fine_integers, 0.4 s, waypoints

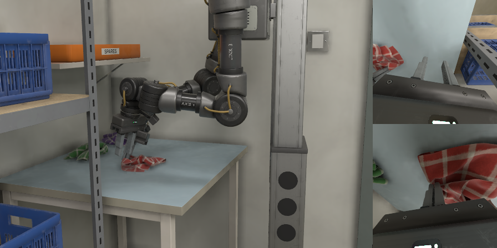R 493 -54 804, 30 25 -92, -95 0 -31, 2. L 404 205 901, 24 -5 -97, 40 92 5, 36. Base. Camera -79 1489 1236, 21 -96 -18, -98 -21 -1
49345,-5362,80412,-19729,19008,-577,246,40425,20549,90075,5996,28349,27,3600,0,0,0

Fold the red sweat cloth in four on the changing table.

49364,-5347,80386,-19732,19010,-570,318,42088,17536,89926,10169,27145,0,3600,-1,0,0
